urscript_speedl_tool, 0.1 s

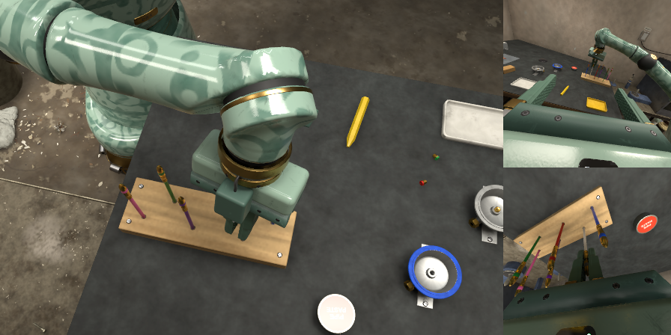R -14 516 150, -12 96 -25, 89 -1 -45, 7. L 151 387 623, -18 10 -98, -98 -6 18, 110. Camera 627, 0 92 40, 100 0 0

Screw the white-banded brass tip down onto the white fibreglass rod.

speedl(in_tool([0.000, 0.002, -0.005, 0.01, 0.01, 0.03]), a=5) # right
rq_move(243) # right
speedl(in_tool([0.000, 0.000, -0.001, 0.00, 0.00, 0.00]), a=5) # left
rq_move(0) # left
